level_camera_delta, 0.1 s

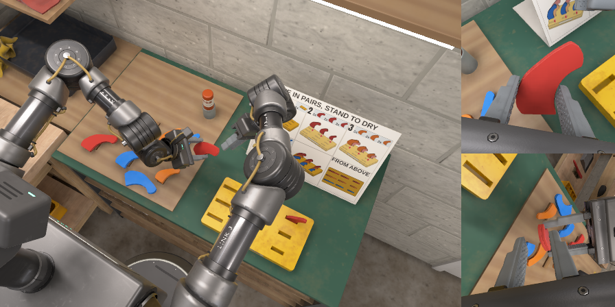R 4 906 473, -65 74 -19, -63 -66 -40, 28. L -86 959 490, 61 70 38, 28 25 -93, 46. Base. Camera 1116, 1 90 44, 100 -1 0

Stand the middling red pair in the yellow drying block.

R492498506499502503500 L507497494503503498495 B500500500
